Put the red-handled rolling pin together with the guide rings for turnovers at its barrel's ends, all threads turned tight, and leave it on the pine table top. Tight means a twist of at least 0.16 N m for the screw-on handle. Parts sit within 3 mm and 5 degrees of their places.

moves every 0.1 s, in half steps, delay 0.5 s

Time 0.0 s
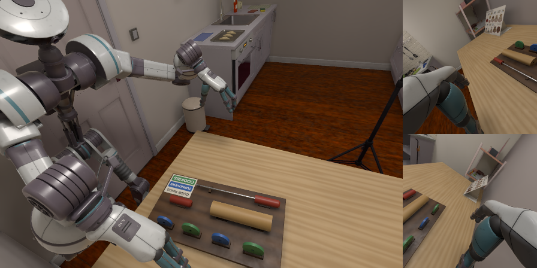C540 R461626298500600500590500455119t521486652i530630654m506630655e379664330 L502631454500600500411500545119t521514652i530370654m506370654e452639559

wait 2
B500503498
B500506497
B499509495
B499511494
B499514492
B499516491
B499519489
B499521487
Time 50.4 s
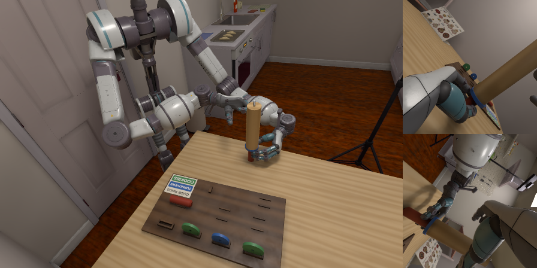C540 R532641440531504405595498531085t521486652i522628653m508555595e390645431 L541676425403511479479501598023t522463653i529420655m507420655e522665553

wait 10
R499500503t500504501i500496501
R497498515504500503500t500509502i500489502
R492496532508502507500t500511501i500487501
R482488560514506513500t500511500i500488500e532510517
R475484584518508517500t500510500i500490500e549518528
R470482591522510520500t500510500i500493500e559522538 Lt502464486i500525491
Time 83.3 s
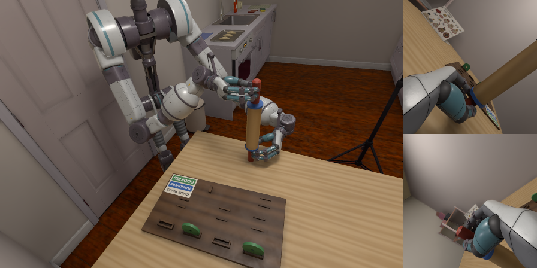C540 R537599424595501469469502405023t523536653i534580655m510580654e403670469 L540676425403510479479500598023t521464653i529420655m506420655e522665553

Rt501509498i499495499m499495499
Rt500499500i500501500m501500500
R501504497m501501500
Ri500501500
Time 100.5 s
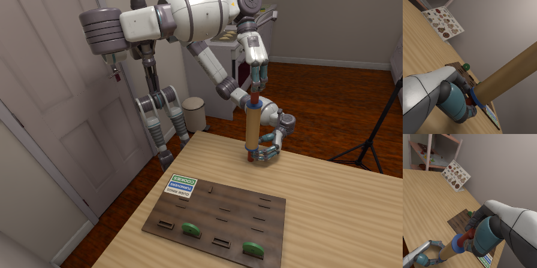C540 R538594424501600503491503400020t521537653i534577654m509579654e427536416 L540676425403510479479500598024t522464653i530421655m506420655e522665553

R500500500501516502500t500499500i500501500m500501500
hold
R500500500500500500500m500501500
Rt500499500i500501500m500501500
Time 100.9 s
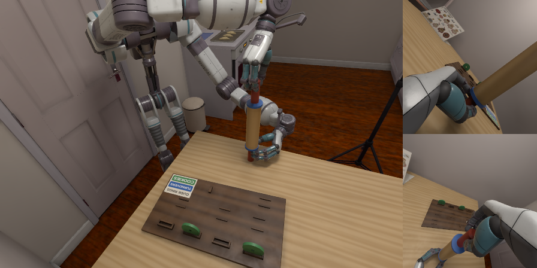C540 R539594424501600501426501432020t521537653i534577654m509579654e445526432 L541676425403510479479501598024t522464653i530421655m506420655e522665553

Rt500498500i500503500m500503500
Rt500495500i500506500m500505500
Rt500496500i500506500
hold
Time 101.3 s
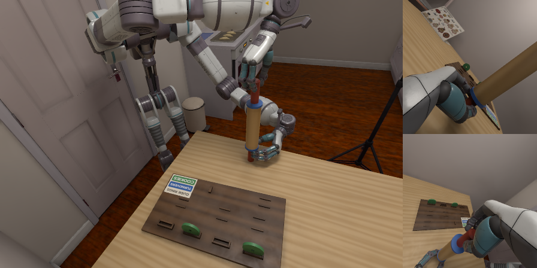C540 R538594424500600501419500442024t521535653i534578654m509580654e449528435 L540676425403510479479501598024t522464653i530421655m506420655e522665553

R500500500500498500500
R500500500500478500500t500496500i500504500m500504500e485502485
R500500500500452500500t500494500i500506500m500505500
R500502500501422497500
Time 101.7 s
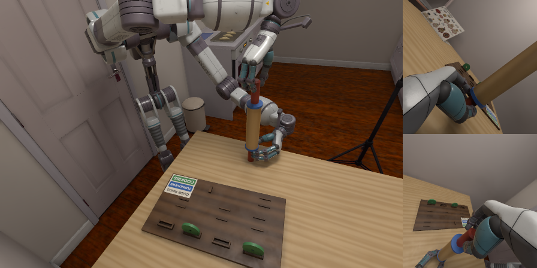C540 R538594424500600501419500442032t521531653i534583654m509584654e449528435 L541676425403510479479500598024t522464653i530421655m506420655e522665553

R499498498501400497500m500502500
R496498497501390497500e407474446
R497500499501388497500
R497500499503388496500e391496441
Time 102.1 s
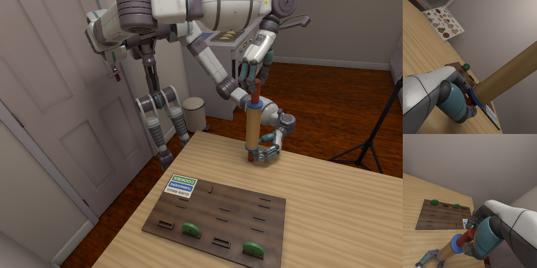C540 R539594424499600501425500433039t521528653i534588654m509588654e448528434 L541676425403510479479500598024t522464653i530421655m506420655e522665553

R497502499503388496500
R499500498502390495500e394528443
R499502498503394496500
R498498496503404496500
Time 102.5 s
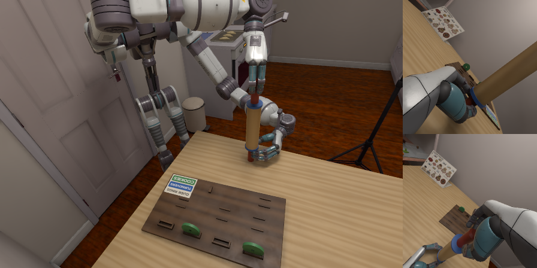C540 R538594424499600501487501401046t521525653i534591654m509591654e434524425 L540676425403510479479500598024t522464653i530421655m506420655e522665553

R500500496503414496500e439550467
R503502496504418495500
R504500498504422495500
R500504496504424498500
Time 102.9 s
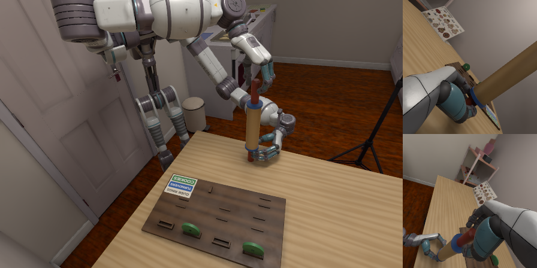C540 R538594424498600501563502422046t521524653i534591654m509591654e413525413 L540676425403510479479500598024t522464653i530421655m506420655e522665553

R501502497504426498500
R503502496504424498500e527606490
R504502498502422499500e549632498
R503506496503422501500t500502500i500499500m500498500e567626511
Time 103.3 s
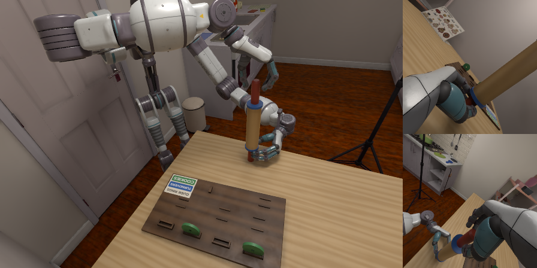C540 R538594424499600501597501475046t521524653i534592654m509591654e401535406 L541676425403510479479500598023t522464653i530420655m506420655e522665553

R502502499503428501500t500501500i499500500m499500500
R502502499503440501500t501506499i499498500m500498499
R501500502501464502500t500501500i500499500m500499500
Rt500499500i500500501m500501500
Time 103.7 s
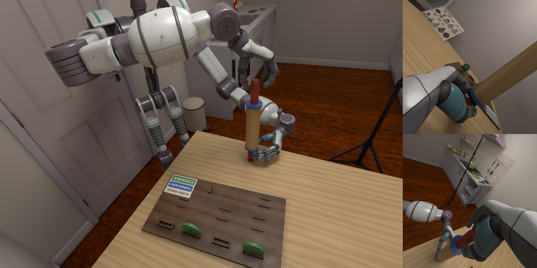C540 R538594424500600501596500529046t521524653i534592654m509591654e401551403 L540676425403511479479500598024t522464653i530421655m506420655e522665553

Rt500506500i500497500m500497500
Rt500500501i500499500m500499500
Rt500501500i500498500
Rt500498500i500501500
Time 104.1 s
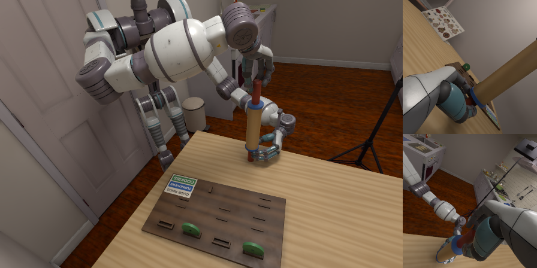C540 R538594423500600502572499570041t521528652i533590654m509589654e413569406 L541676425403510479479500598023t522464653i530420655m506420655e522665553

Rt500503500i500497500m500497500
Rt500507500i500493500m500493500
Rt500509500i500490500m500491500
Rt500502500i500499500m500499500
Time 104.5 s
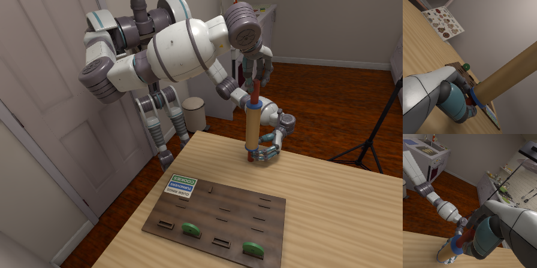C540 R538594424499600502570499571038t521529653i533589654m509588654e415569407 L540676425403510479479500598024t522464653i530420655m506420655e522665553

Rt501507498i500498499m500498499
Rt501514496i499495498m500495498
Rt502520494i499490497m499491497
Rt501517495i499491498
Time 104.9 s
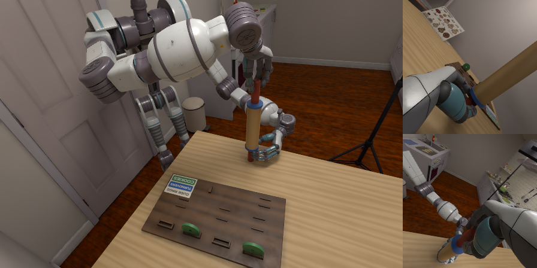C540 R538594424499600502570499571030t521533653i533584655m509583654e415569407 L540676425403510479479500598024t522464653i530421655m506420655e522665553

R502500499500516500500m500491497
R500500500500540500500
R497500499500560500500t502517495m500491497e444472480
R497500499500572500500i499492498
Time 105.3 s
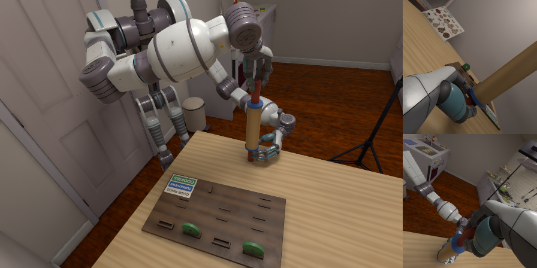C540 R538594424499600502570499571022t522538652i533581654m509581654e415569407 L541676425403510479479500598024t522464653i530421655m506420655e522665553

R498500501500578500500e447452486
R501500502500580500500
R501500502500580500500e473438496
R501500502500578500500e488432504
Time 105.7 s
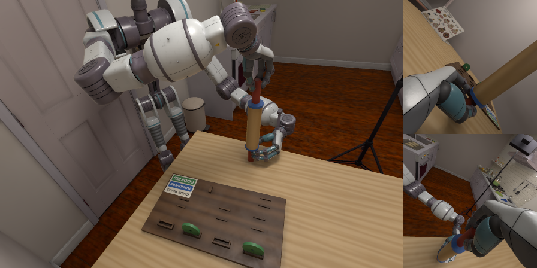C540 R538594424499600502582500557021t521539652i534580654m509581654e412569406 L541676425403510479479500598024t522464653i530421655m506420655e522665553

R500500500498580501500
R501500502498582501500
R501502502498586501500
R503502501497592504500e562454526
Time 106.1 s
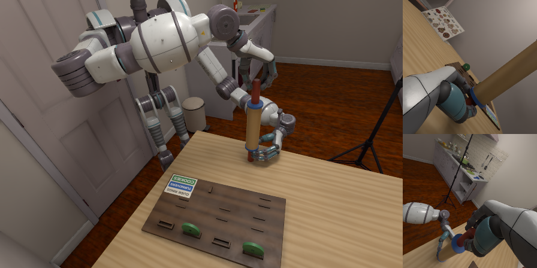C540 R538594424499600502600501504021t521538652i534580654m509580654e402559403 L541676425403510479479500598023t522464653i530420655m506420655e522665553

R503502501497600504500
R503502501497606504500e595462544
R504502503497610504500
R504502503498614505500e609450566
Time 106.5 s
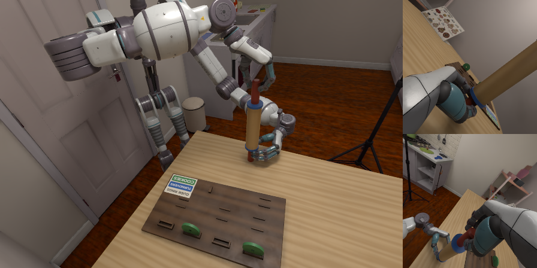C540 R538594424500600503586502448021t521538652i534580654m509580654e402547404 L540676425403510479479500598023t522464653i530420655m506420655e522665553

R504502503498614505500e608412587
R503502501497614506500e604398603
R503500501498610505500
R502500499500592504500
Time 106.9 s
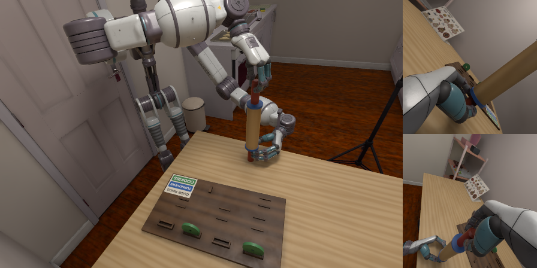C540 R538594424501600503529502404021t521538652i534580654m509580654e417540410 L540676425403510479479500598023t522464653i530420655m506420655e522665553

R500500496500570504500t502513497i499494499m499494498e553522535
R500500496499540503500t501505499i500498499m500498499
Rt500499500i500501500m500501500
R499502503501502502500
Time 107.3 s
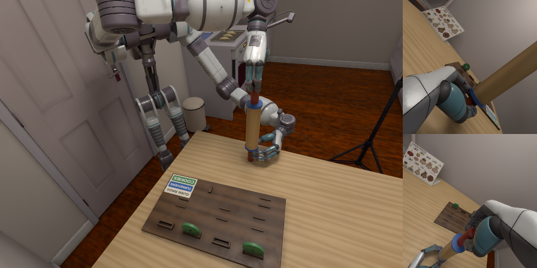C540 R538594424501600501450501413021t521538652i534580654m509580654e437525426 L540676425403510479479500598024t522464653i530420655m506420655e522665553

Rt500499500i500501500m500501500
Ri500501500
Rt500497500i500503500m500503500
Ri500503500m500503500
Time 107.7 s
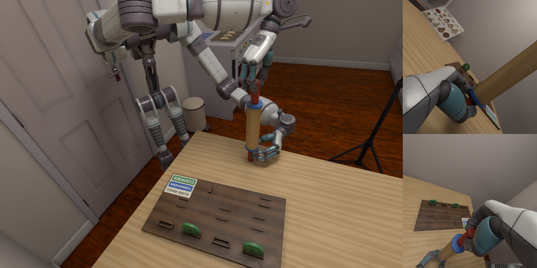C540 R539594424500600501419500442022t521538653i534580654m509581654e449528434 L540676425403510479479500598024t522464653i530421655m506420655e522665553

Rm500502500
Rt500498500
R502500499500496500500t500497500i500501500m500501500
R500502500500474500500t500493500i500505500m500505500e484504484
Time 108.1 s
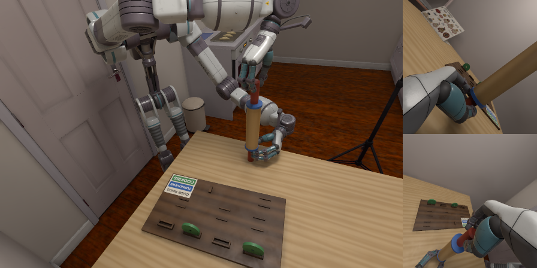C540 R538594424500600501419500442026t521536653i534582654m509583654e449528434 L540676425403510479479500598024t522464653i530421655m506420655e522665553

R500500500500448500500t500493501i500506501m500506501
R497502499501420497500
R499498498501400497500t501497500i500502500
R497500499501390497500e405474447
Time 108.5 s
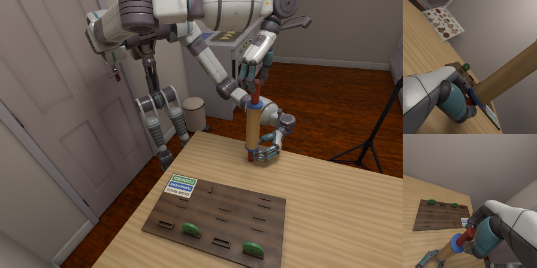C540 R538594424499600501419500442031t521533653i534585654m509585654e449528434 L540676425403510479479500598023t522464653i530420655m506420655e522665553

R497500499501388497500
R497498499503388496500e391498441
R499502498503388496500
R499500498503392496500e395530445
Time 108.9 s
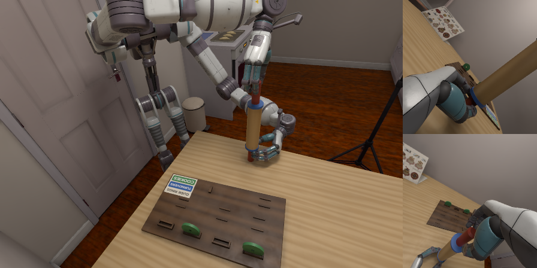C540 R539594424499600501451501413044t521526653i534590655m509591655e442526429 L541676425403510479479500598023t522464653i530420655m506420655e522665553

R498502496503396496500
R501498497504404495500e421546459
R501502497504414495500
R501500497503418496500
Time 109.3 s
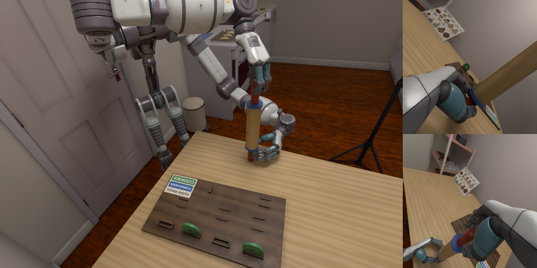C540 R538594424498600501530501405046t522525653i534591655m509591655e423523418 L540676425403510479479500598024t522464653i530420655m506420655e522665553

R501500497503422496500e472556479
R502502495504424498500
R503502496504426498500e509582486
R504502498504424498500e528616489
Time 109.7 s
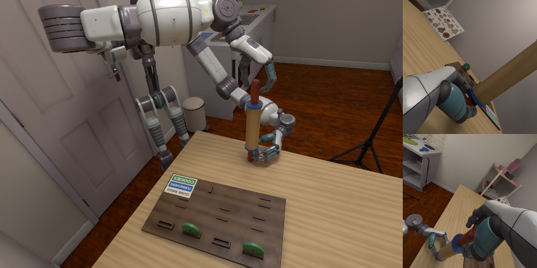C540 R538594424498600501586502449046t522525653i534591655m509591655e405531409 L540676425403510479479500598023t522464653i530420655m506420655e522665553

R504504498504422498500e550632500
R501504497503422501500t500502500i500498500m500497500e567618514
R501502497503428501500i499499500m500499499
R503502501503442501500t500508500i499496500m500496499
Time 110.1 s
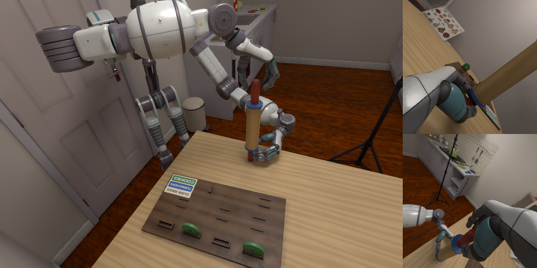C540 R538594424499600500600501503046t522525653i534591655m509591655e399542404 L540676425403510479479500598023t522464653i530420655m506420655e522665553

R501502502501468502500t500501500i500498500m500498500
R501502502501488502500t500502500
Rt500499500
hold
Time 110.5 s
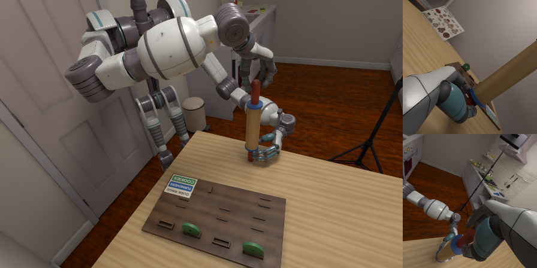C540 R538594424500600501583499556044t522525653i534590655m509590655e408565404 L540676425403510479479500598023t522464653i530420655m506420655e522665553

hold
R500500500m500499500
R500500500t500503500i500496500m500496500
Rt500507500i500493500m500495500
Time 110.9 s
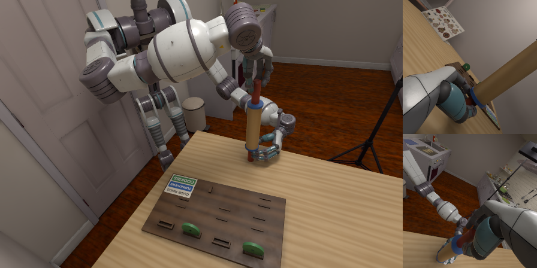C540 R538594424500600502570499572038t522529653i534587655m509587654e415569407 L541676425403510479479500598024t522464653i530420655m506420655e522665553

Rt500509500i500495500m500495500
Rt500503500i500495500m500495500
Rt500498500i500495500m500495500
Rt500502499i500498499m500498499
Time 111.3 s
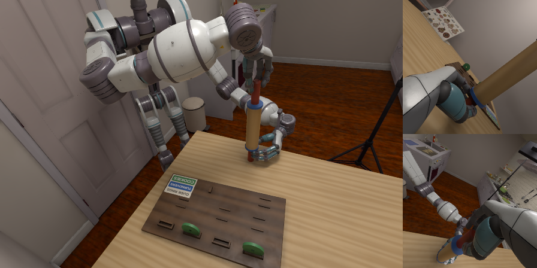C540 R538594424499600502570499572038t522529653i534587655m509587654e416569407 L541676425403510479479500598023t522464653i530420655m506420655e522665553

Rt501509498i499498499m500498499
R500502500500502500500t501510498m500499499
R500500500500518500500t501510498i499497499m500497499
R500500500498542501500t501511497i499495498m500495498
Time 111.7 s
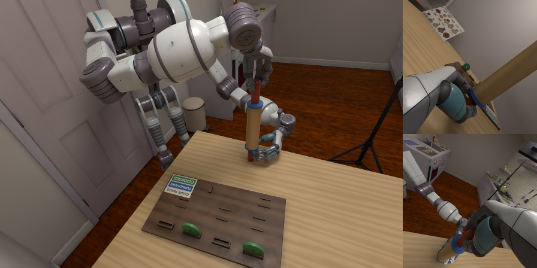C540 R538594424499600502570499572025t522535653i534580655m509581655e416569407 L541676425403510479479500598024t522464653i530420655m506420655e522665553

R499500498498562501500t501512497i499494498e444466480
R499500498500574500500t501514496i499493498m500494497
R497500499500580500500t501516495i499492498m499493497e447452486
R499500503500580500500t501517495m499492497
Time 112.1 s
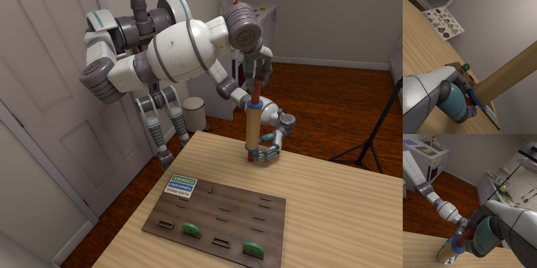C540 R538594424499600502571499570023t522537653i533579654m509580654e415569407 L541676425403510479479500598024t522464653i530421655m506420655e522665553

R501500502500578500500t502518495i499491498m499491497e474436498
R503500501500578500500
R501500502498580501500e507440508
R501500502498582501500
